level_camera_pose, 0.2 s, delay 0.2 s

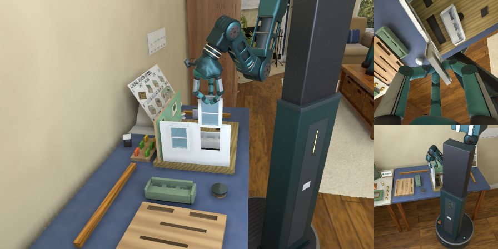R 65 329 845, 5 100 8, 96 -7 28, 12, tips 0 -10 148, 20 12 153, -9 5 148. Base. Camera 631, -2 44 90, 100 5 0
R516582461505600508596493528012t500500500i500500500m500500500 B500500500

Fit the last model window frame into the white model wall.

R516585461505600508596493528000t500507496i476486486m512494492
